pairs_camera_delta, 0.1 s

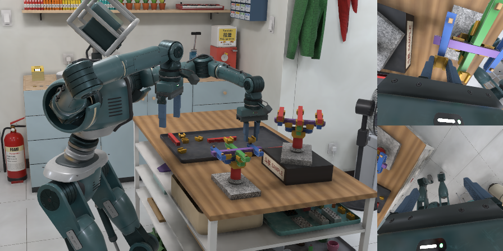R -58 -22 1468, -2 96 29, -33 27 -91, 110. L 238 47 1818, -2 96 29, -95 7 -31, 30. Base. Camera 1551, 2 -96 -29

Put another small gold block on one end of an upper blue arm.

R: position x=+0 y=+0 z=+0 | L: position x=+0 y=+3 z=+1 rotation rx=+0.0 ry=+0.0 rz=-0.1 grip=-5
